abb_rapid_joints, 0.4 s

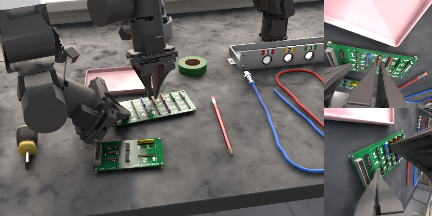R joints 16 37 94 46 39 5, 375 -70 775, -19 75 -63, -12 62 77, 0. L joints 51 32 85 56 106 62, 332 -18 783, 30 8 -95, -21 98 1, 8. Camera 987 -26 1176, -84 3 -55, 7 100 -4
T_ROB_R: MoveAbsJ [16.1,37.4,94.5,45.9,39.4,5.0], vmax, fine, tool0;
T_ROB_R: g_MoveTo 0.0;
T_ROB_L: MoveAbsJ [51.0,32.0,84.7,55.5,106.5,61.7], vmax, fine, tool0;
T_ROB_L: g_MoveTo 7.8;

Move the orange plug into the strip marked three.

T_ROB_L: MoveAbsJ [51.0,31.7,84.5,56.9,105.9,61.6], vmax, fine, tool0;
T_ROB_L: g_MoveTo 16.2;
